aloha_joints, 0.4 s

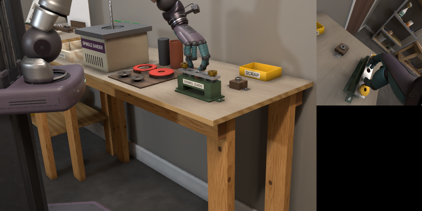R joints -16 27 11 103 -53 55 111, 531 92 97, 0 0 -100, 61 -79 0, 37, tips 13 24 123, 24 76 125, 6 76 125, -10 40 66, -21 39 59. Torso joints 559. Base. Camera 412 -1157 421, -1 94 -34, 100 -1 -6
[-0.271, 0.468, 0.184, 1.800, -0.923, 0.959, 1.933, 0.38, 0.013, 0.024, 0.123, 0.024, 0.076, 0.125, 0.006, 0.076, 0.125, -0.010, 0.040, 0.066, -0.021, 0.039, 0.059, 0.559, 0.000, 0.000, 0.000]

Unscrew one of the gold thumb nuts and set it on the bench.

[-0.322, 0.428, 0.195, 1.863, -0.918, 0.979, 1.999, 0.46, 0.019, 0.016, 0.125, 0.024, 0.077, 0.125, 0.006, 0.077, 0.125, -0.010, 0.040, 0.066, -0.021, 0.040, 0.059, 0.559, 0.000, 0.000, 0.001]
